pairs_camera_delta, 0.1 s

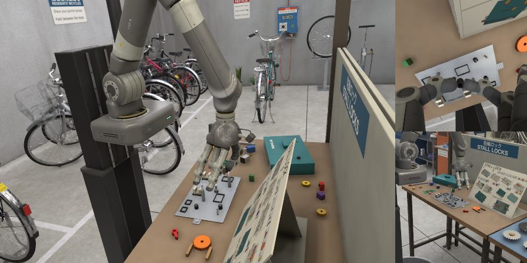R 92 131 935, 4 94 33, -69 27 -67, 9, tips 0 -19 157, 30 113 167, 0 14 160, -30 106 170. Base. Camera 599, -10 -92 -38

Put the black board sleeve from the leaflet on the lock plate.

position x=-26 y=+41 z=-32 rotation rx=+1.0 ry=+12.2 rz=+3.4 grip=-9 thumb thumb_x=+0 thumb_y=+2 thumb_z=-1 index index_x=+0 index_y=+0 index_z=+0 middle middle_x=+0 middle_y=-3 middle_z=-2 ring ring_x=+0 ring_y=+0 ring_z=+0 | base forward=+0 left=+0 turn_left=+0.0
